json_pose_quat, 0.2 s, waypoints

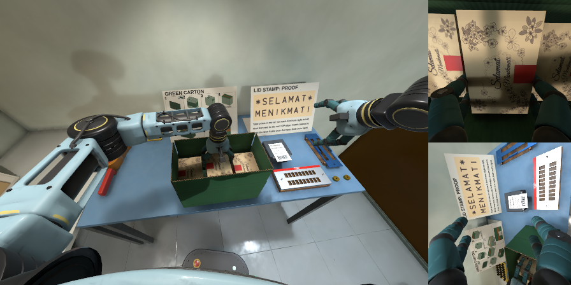R 497 -300 372, 64 4 -77, -76 -4 -64, 104, tips 18 -60 131, 19 60 131, -19 60 131, -19 -60 131. L 470 27 174, 0 0 -100, -25 97 0, 93, tips 18 55 132, 19 -54 132, -19 -54 133, -19 55 132. Base. Head 6 49. Camera 132 6 669, 65 7 -75, 10 -100 0
{"right": {"position": [0.497, -0.300, 0.372], "rotation": [0.249, -0.681, 0.647, -0.235], "gripper": 0.104, "thumb": [0.018, -0.060, 0.131], "index": [0.019, 0.060, 0.131], "middle": [-0.019, 0.060, 0.131], "ring": [-0.019, -0.060, 0.131]}, "left": {"position": [0.470, 0.027, 0.174], "rotation": [0.000, -0.124, 0.992, 0.002], "gripper": 0.093, "thumb": [0.018, 0.055, 0.132], "index": [0.019, -0.054, 0.132], "middle": [-0.019, -0.054, 0.133], "ring": [-0.019, 0.055, 0.132]}, "base": [0.000, 0.000, 0.000], "head": [0.098, 0.851]}

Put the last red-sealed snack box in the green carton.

{"right": {"index": [0.019, 0.060, 0.132], "middle": [-0.019, 0.060, 0.132]}, "left": {"position": [0.470, 0.027, 0.152], "rotation": [-0.001, -0.124, 0.992, 0.002], "gripper": 0.078, "thumb": [0.018, 0.036, 0.134], "index": [0.019, -0.023, 0.132], "middle": [-0.019, -0.023, 0.133], "ring": [-0.019, 0.023, 0.133]}, "head": [0.101, 0.851]}
